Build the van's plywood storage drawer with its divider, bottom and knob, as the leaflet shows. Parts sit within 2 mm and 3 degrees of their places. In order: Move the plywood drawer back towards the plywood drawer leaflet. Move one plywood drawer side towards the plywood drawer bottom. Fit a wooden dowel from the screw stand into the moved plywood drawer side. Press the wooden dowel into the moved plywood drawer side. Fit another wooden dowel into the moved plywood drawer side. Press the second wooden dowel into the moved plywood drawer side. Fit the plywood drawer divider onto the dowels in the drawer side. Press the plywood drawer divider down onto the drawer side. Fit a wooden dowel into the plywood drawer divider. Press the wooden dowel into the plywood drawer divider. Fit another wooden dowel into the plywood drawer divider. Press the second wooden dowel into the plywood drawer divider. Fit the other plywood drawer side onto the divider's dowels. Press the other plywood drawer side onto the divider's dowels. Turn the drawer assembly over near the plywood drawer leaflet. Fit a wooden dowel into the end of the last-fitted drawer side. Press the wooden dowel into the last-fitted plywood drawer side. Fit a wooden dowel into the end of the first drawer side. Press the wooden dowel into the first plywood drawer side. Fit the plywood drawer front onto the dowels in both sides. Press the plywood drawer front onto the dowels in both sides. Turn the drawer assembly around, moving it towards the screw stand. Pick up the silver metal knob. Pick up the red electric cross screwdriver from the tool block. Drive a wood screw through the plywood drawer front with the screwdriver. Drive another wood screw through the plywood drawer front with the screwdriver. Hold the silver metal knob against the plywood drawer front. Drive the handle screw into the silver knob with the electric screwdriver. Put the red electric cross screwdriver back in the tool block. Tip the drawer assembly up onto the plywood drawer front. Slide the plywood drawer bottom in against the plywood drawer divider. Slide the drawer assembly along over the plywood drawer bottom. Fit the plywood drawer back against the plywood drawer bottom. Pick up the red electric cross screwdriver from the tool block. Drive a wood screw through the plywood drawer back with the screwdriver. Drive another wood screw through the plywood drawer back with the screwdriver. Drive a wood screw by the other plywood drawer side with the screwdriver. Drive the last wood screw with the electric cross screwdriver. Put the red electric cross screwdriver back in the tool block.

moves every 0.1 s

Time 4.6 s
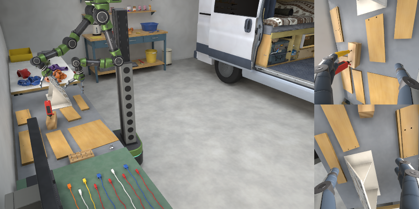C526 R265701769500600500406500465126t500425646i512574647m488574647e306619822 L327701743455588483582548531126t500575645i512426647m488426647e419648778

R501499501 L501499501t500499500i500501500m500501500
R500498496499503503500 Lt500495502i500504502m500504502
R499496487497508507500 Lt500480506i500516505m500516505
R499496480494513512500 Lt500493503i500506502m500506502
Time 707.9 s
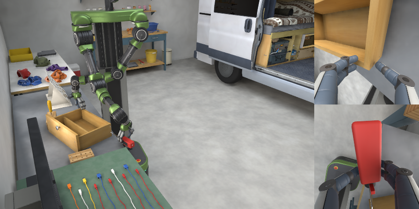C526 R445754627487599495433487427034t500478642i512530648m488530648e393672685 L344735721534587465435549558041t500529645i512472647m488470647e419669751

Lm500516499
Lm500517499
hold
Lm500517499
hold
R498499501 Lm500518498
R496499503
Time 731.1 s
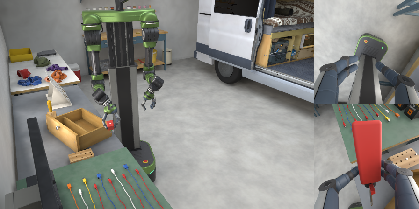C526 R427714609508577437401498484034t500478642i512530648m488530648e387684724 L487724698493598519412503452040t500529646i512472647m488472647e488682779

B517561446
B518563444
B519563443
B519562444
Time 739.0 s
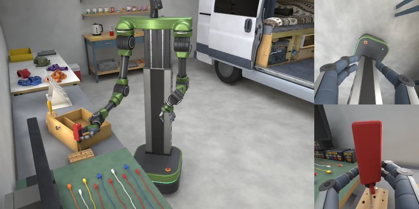C526 R379719584441505419419500559034t500478641i512530648m488530648e432692716 L522736668501598520401503490040t500529646i512472647m488472647e556693743

hold
hold
R501500501
hold
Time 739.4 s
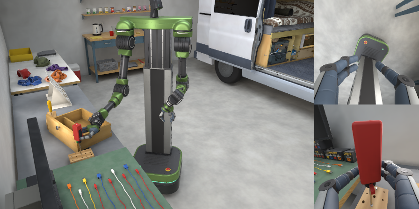C526 R379719584441505419419500559034t500478641i512530648m488530648e432692715 L522736668501598520401503490040t500529646i512472647m488472647e556693743

hold
R500494501
R500488501
R500482501
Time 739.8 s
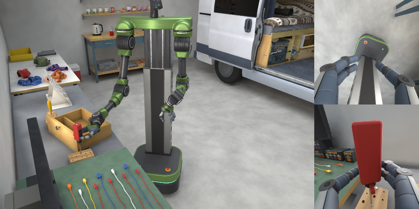C526 R379718584441505419419499559034t500478641i512530648m488530648e432692716 L522736668501598520401503490040t500529646i512472647m488472647e556693743

R500480501
R501480501
R501480501
R501479501
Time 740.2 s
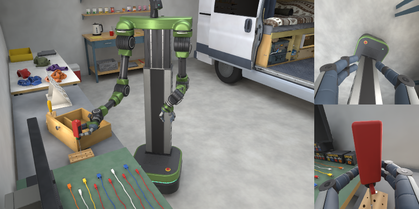C526 R379712584441505419419500559034t500478641i512530648m488530648e432693717 L522736668501598520401503490040t500529646i512472647m488472647e556693743

R501478501
R500477501
R500478501
R500484501
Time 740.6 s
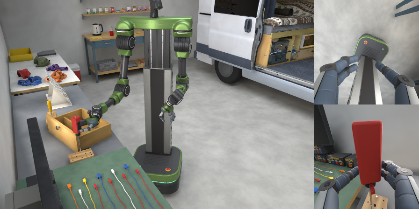C526 R379705584441505419419500559034t500478641i512530648m488530648e433693718 L522736668501598520401503490040t500529646i512472647m488472647e556693743

R501490501t500539474
hold
hold
hold
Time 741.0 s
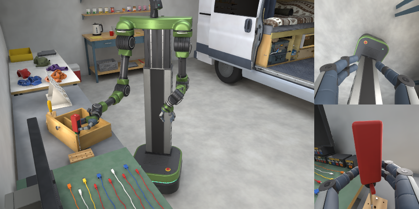C526 R379703584441505419419500559034t500479641i512530648m488530648e433693719 L522736668501598520401503490040t500529646i512472647m488472647e556693743

R504489507 L493500500498505501500t500496500i500504500m500504500
R507477514500501499500 L484500498495511501500t500495500i500505500m500505500
R511463525500502498500 L473501496492519501500t500495500i500505500m500505500
R512455535500503496500 L465502495490525502500t500495500i500505500m500505500
